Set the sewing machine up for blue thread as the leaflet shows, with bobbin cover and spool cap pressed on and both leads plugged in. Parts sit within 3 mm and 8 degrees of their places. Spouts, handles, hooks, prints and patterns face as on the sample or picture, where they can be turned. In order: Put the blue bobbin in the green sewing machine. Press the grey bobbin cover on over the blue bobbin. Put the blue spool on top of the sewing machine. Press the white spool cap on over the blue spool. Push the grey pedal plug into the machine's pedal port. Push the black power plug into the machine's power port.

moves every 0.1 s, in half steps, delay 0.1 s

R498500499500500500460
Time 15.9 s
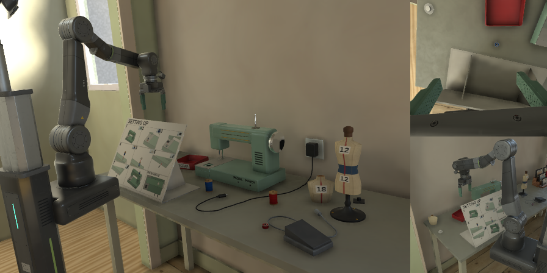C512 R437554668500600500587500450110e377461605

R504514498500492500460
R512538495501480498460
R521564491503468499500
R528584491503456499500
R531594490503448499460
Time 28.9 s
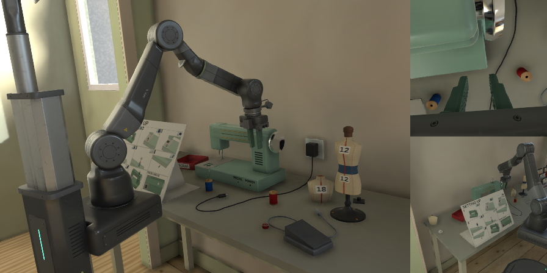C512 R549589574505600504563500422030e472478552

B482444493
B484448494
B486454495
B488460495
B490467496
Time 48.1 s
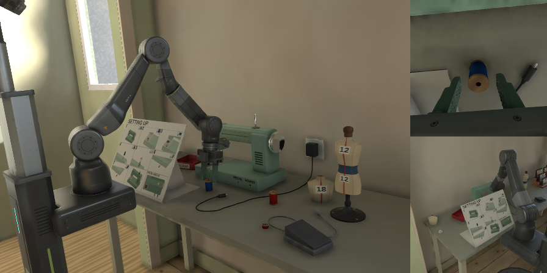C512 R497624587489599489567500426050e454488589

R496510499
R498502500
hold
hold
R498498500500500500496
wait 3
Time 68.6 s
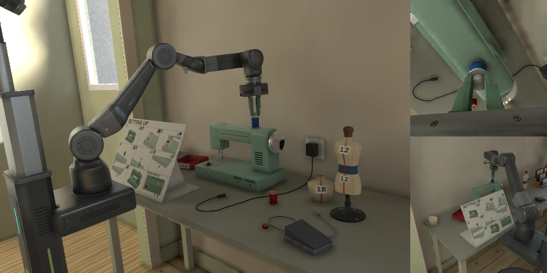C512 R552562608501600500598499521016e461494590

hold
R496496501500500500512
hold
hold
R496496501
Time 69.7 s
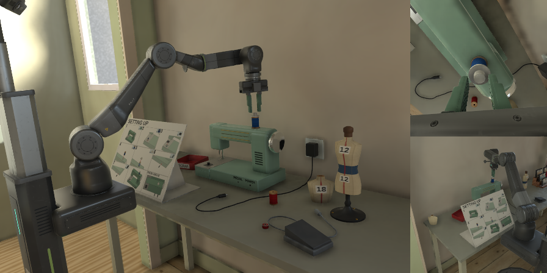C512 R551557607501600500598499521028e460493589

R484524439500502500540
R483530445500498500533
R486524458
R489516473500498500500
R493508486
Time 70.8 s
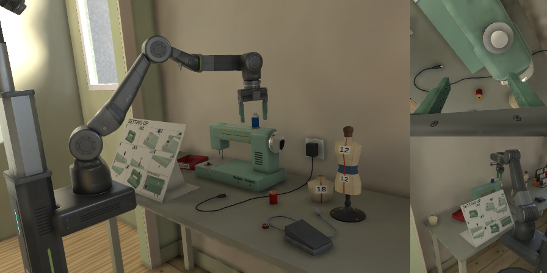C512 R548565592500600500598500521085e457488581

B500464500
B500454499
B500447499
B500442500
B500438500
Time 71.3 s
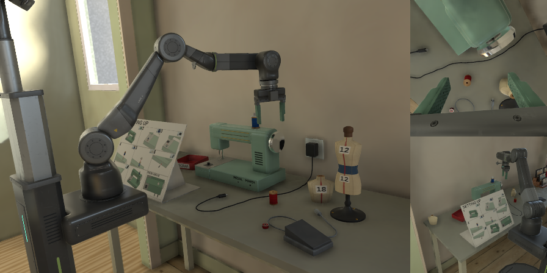C512 R564565574500600500598500521085e471488566

B500436499
B500438499
B500442500
B500447500
B500455500
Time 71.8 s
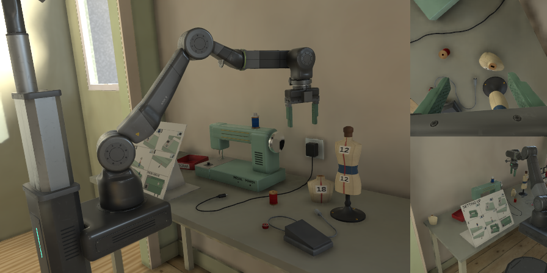C512 R587565549500600500598500521085e495488540

B500465500
B500476500
B500488499
hold
hold
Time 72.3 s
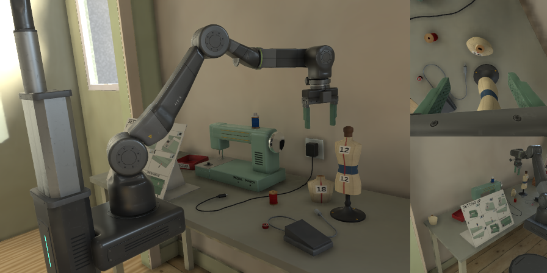C512 R597565538500600500598500521085e506487528

hold
hold
hold
hold
hold
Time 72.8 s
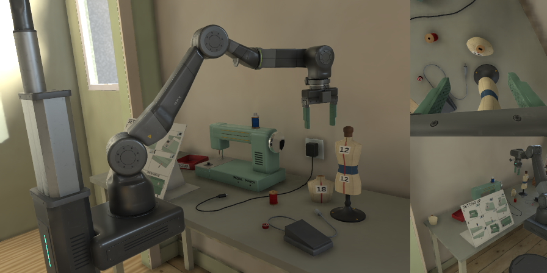C512 R597565538500600500598500521085e506488528

R485520495
R472544486500502500500
R461564480
R456576477500502500500
R455582472
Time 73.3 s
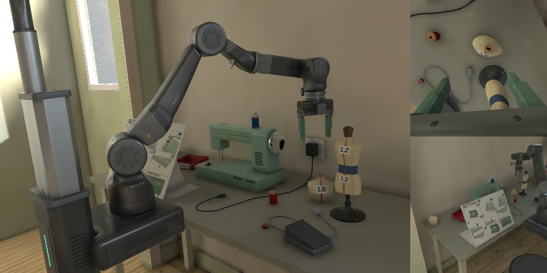C512 R591576535500600500598500519085e504486527

R455584469500502500500
R458586467
R460586463
R466584458500504498500
R473582454500506498500
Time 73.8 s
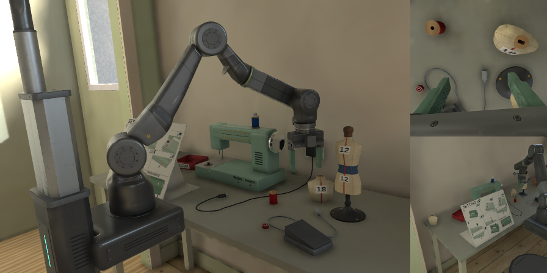C512 R580601526500600500598500518085e505486524

R482576449498506500500
R489568451498506500500
R494550460500506500500
R496532471500506500500
R497514485
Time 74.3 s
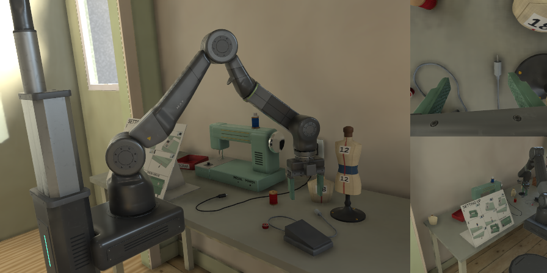C512 R576619513500600500599500512085e513492520

hold
hold
hold
hold
R504522501
R508544500
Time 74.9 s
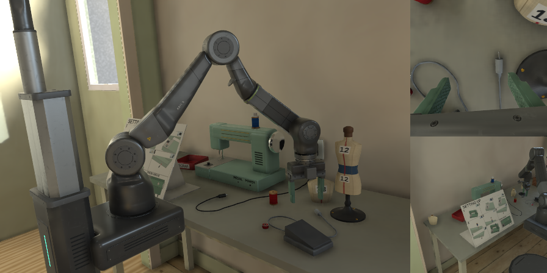C512 R576620512500600500599500511085e514493519

R506548499
R502540500
R500532500
R500524500
R498512500
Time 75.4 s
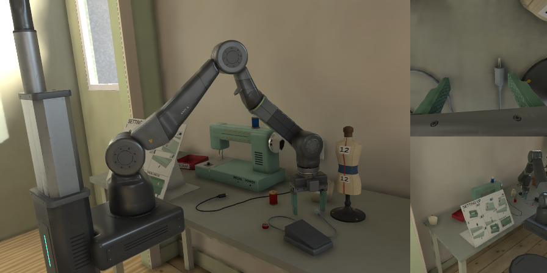C512 R578632512500600500599500511085e520501520

R498504500500502500500
hold
hold
R496498501500500500484
hold
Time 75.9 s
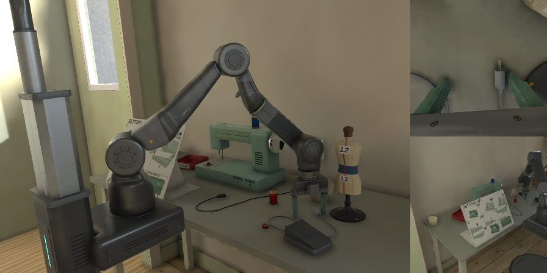C512 R578634512500600500599500510085e521502520

hold
hold
hold
hold
R498498500500500500485
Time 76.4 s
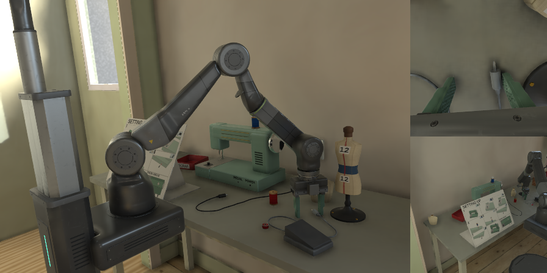C512 R578634512500600500599500510069e521502520

hold
hold
R498498500500500500485
hold
hold
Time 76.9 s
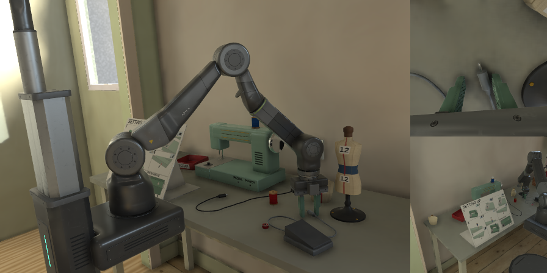C512 R578634512500600500599500510039e521502520

R498498500500500498485
hold
hold
hold
hold
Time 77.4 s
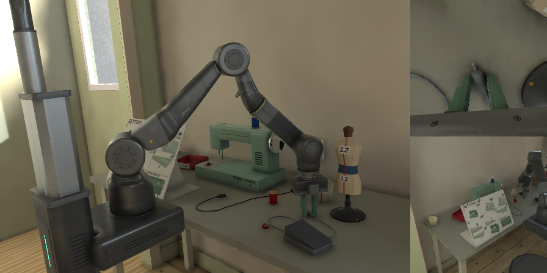C512 R578634512500600500599500510024e521502520

R498498502500500500476
hold
hold
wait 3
R494474501
R485450505
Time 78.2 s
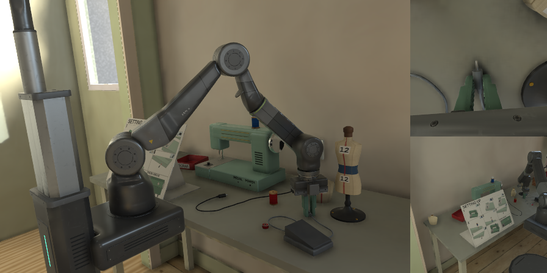C512 R578634512500600500599500510012e521502520

R458440518500502500500
R431442531500504500500
R419444539500506500500
R420450545500510502500
R423462556500514502500
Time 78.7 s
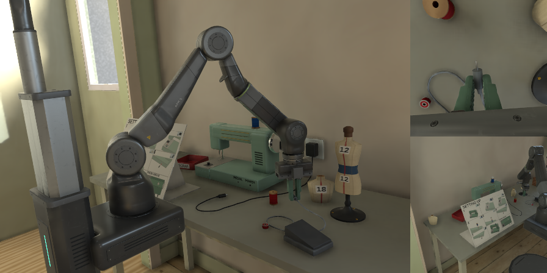C512 R565619518501600500600499507012e508488522

R425472568500518500500
R431484578500522500500
R436496583502526500500
R442502586502528500500
R442504586500530500500
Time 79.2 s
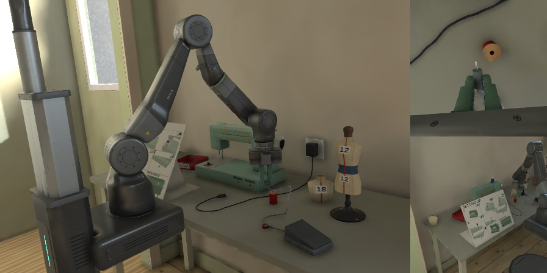C512 R546613538501600500599499488012e493479532

R444510587500532500500
R444516585502534500500
R447520579502534500500
R452524574502536500500
R458530567502536500500
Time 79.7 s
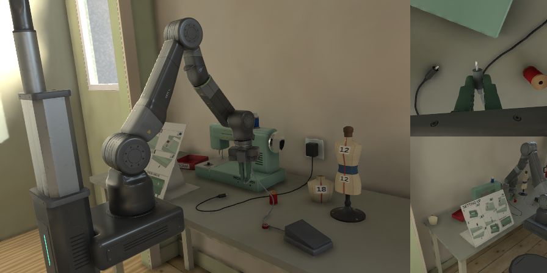C512 R531617561501600499591499459012e485479546

R461532560502536500500
R465532552500534500500
R470530547500530500500
R478524536502524500500
R485514522502516500500
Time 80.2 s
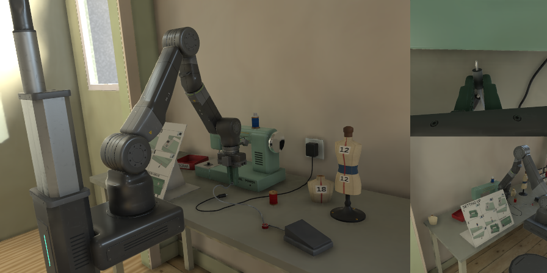C512 R521626578501600499573499432012e482485559

R492506511502508500500
hold
hold
hold
hold
hold
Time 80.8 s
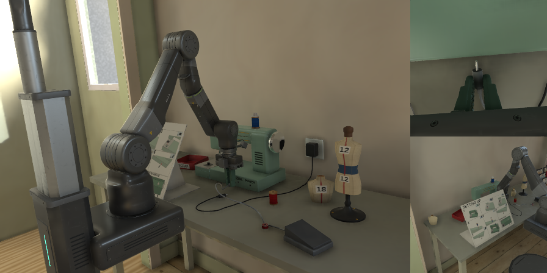C512 R519628581500600500567500426012e482487562

R500498498
hold
R500498498
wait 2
R504502503
R509504508
R511504508
R509500508
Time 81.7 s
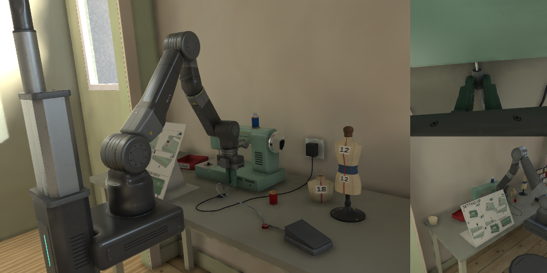C512 R521629582500600500567500426012e483487563

R507498507
R507498506
hold
hold
hold
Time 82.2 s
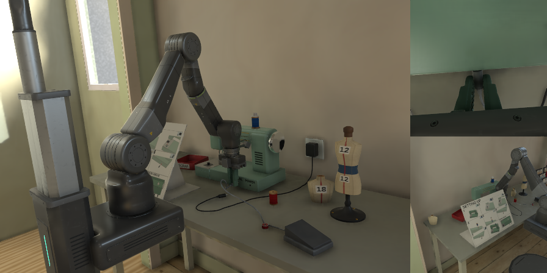C512 R522629583500600500567500426012e484488563

hold
R509498508
R514498513
R516500513
R517500516
R517500516
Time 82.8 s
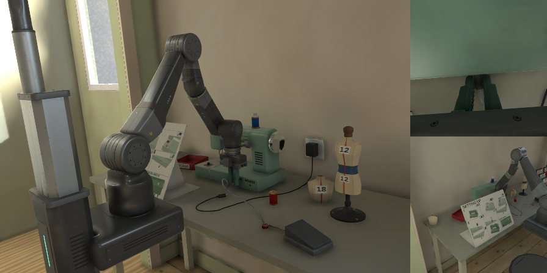C512 R523629584499600499567500426012e484489564

hold
hold
hold
hold
R516500513
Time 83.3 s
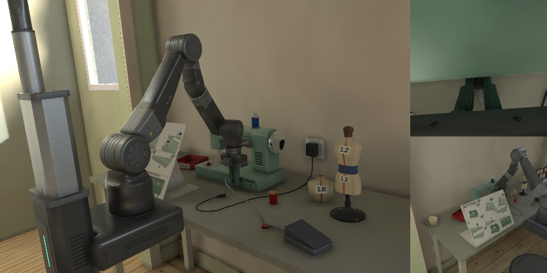C512 R524629585499600499567500426012e485490564

R519500516
R519500516
R519500516503500495500
hold
hold
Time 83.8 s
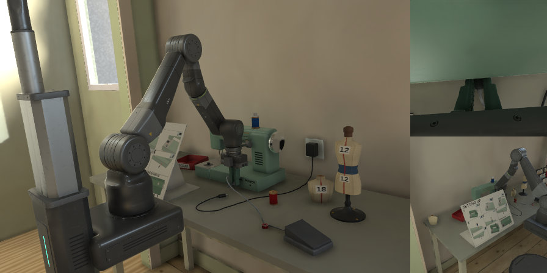C512 R524629585498600498567500426012e485490564

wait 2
R509500508
R500500500
R498500498
hold
R498498498
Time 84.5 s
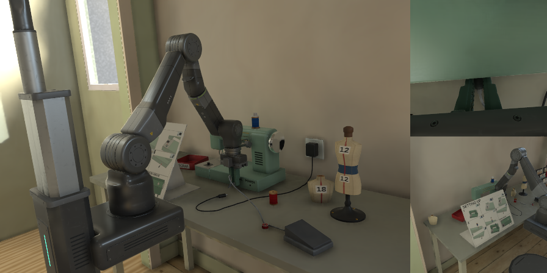C512 R524629585500600500567500426012e484489564

hold
hold
hold
hold
hold
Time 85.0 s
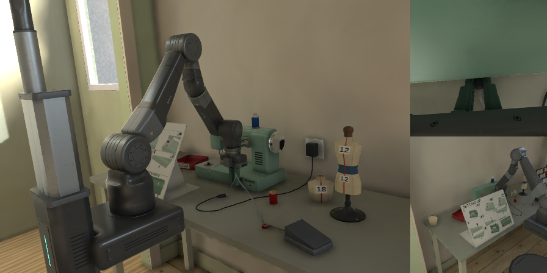C512 R524629585501600500567500426012e484489564

hold
hold
R496498497500500500512
hold
hold
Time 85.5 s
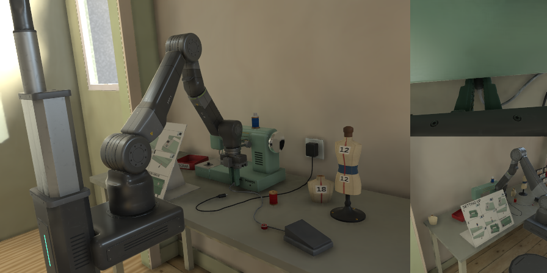C512 R524629585501600500567500426012e484489564

hold
hold
hold
R500500498
hold
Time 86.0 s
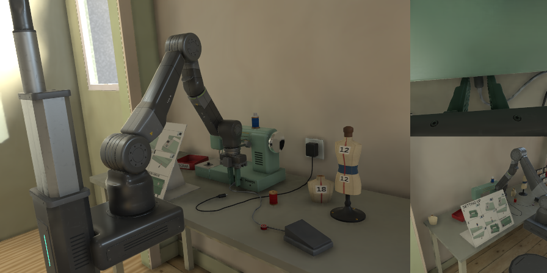C512 R524629585501600500567500426024e484489564

hold
hold
R496478497500502500500
R493460493500504500500
R480464478500514500500
R467478461500526500500
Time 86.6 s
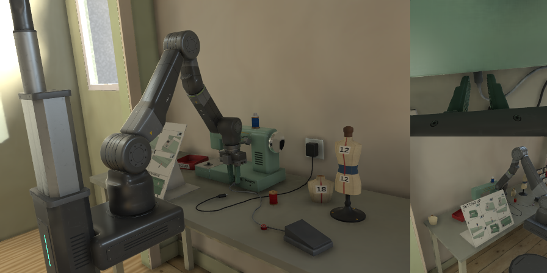C512 R523624584501600500566500425024e482486561

R461488451500532500500
R459490449500534500500
R459492451500532500500
R462492456500528502500
R472494466500520502500
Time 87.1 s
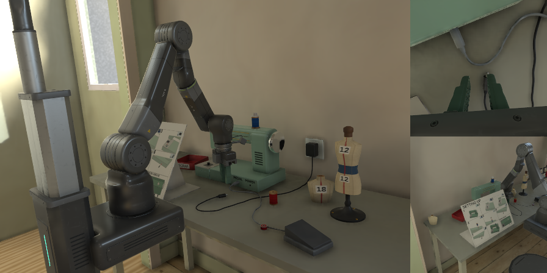C512 R513621572501600500542500409024e476479554

R482496476500514500500
R490498488500508500500
hold
hold
R498524500
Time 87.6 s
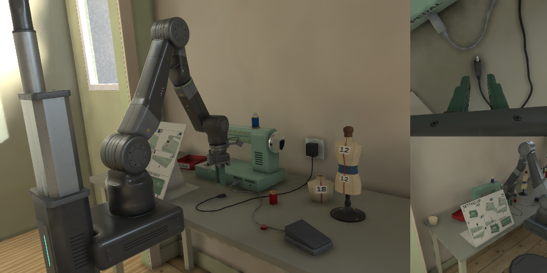C512 R509620567500600500531500405024e475477552

R496546499
R496550499
R496542499
R498534500
R498526500
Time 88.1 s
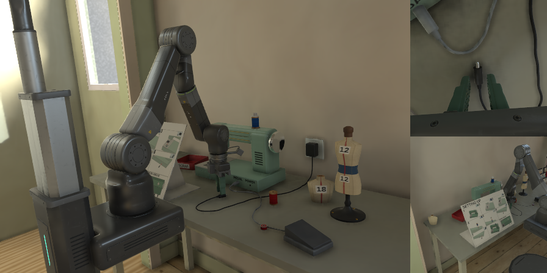C512 R508630567500600500531500405024e480484559

R498512498
R498502498
hold
hold
R500498500500498500476
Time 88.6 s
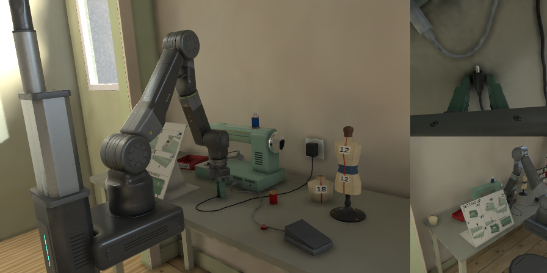C512 R508634567500600500531500405024e482486562

hold
hold
R498500498
hold
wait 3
R500478498
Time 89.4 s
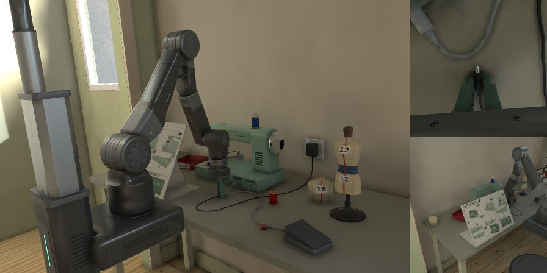C512 R508634567500600500532500405012e482486561

R506458499500496500500
R526450501500484500500
R548456506500474500500
R560476508500470500500
R564496509500468500500
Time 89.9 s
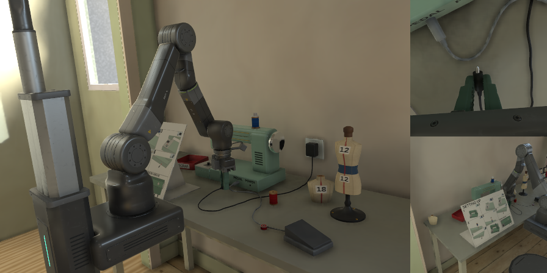C512 R514624567500600500543500409012e480481554

R564514509500470498500
R558520508500472498500
R542518506500478500500
R526512503500486500500
R512504502
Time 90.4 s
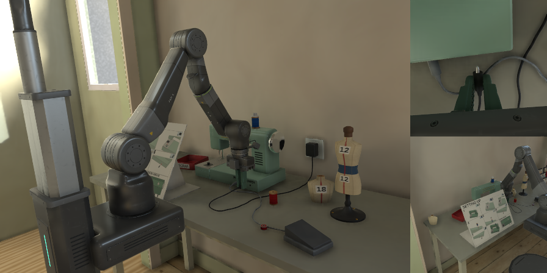C512 R530627570499600500565500424012e489487555

hold
hold
hold
hold
R505502503
R511504508
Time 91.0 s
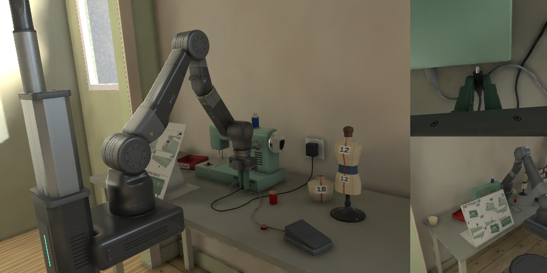C512 R532628570500600500567500426012e491488555

R510504510
R507500507
R507498507
R507498507
R505498505500500498500
